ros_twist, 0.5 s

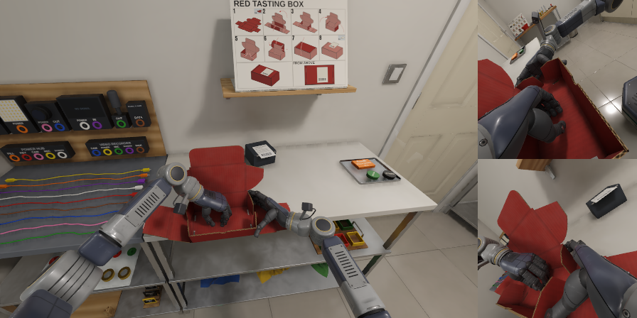R 534 -92 867, -2 98 -19, 100 2 5, 96, tips 13 -36 106, 21 130 107, 4 130 108, -13 131 104, -31 125 83. L 529 13 836, -8 -1 -100, -2 100 -1, 16, tips 15 -32 123, 21 -63 125, 4 -63 124, -12 -66 122, -28 -68 109. Base. Head -7 36. Camera 119 -12 1397, 81 -10 -58, -12 -99 0

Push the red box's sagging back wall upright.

right_twist: {linear: {x: 0.001, y: 0.001, z: 0.003}, angular: {x: 0.07, y: 0.01, z: 0.00}}
right_gripper: {position: 0.096}
right_thumb: {thumb_x: 0.002, thumb_y: 0.000, thumb_z: 0.000}
right_index: {index_x: 0.000, index_y: 0.000, index_z: 0.000}
right_middle: {middle_x: 0.000, middle_y: -0.003, middle_z: 0.003}
right_ring: {ring_x: -0.001, ring_y: -0.007, ring_z: 0.008}
right_little: {little_x: 0.002, little_y: -0.006, little_z: 0.008}
left_twist: {linear: {x: 0.000, y: 0.000, z: 0.000}, angular: {x: 0.00, y: 0.00, z: 0.00}}
left_gripper: {position: 0.021}
left_thumb: {thumb_x: 0.000, thumb_y: 0.000, thumb_z: 0.000}
left_index: {index_x: 0.000, index_y: 0.000, index_z: 0.000}
left_middle: {middle_x: 0.000, middle_y: 0.000, middle_z: 0.000}
left_ring: {ring_x: 0.000, ring_y: 0.000, ring_z: 0.000}
left_little: {little_x: 0.000, little_y: 0.000, little_z: 0.000}
cmd_vel: {linear: {x: 0.000, y: 0.000}, angular: {z: 0.000}}
head: {pan: 0.00, tilt: 0.00}
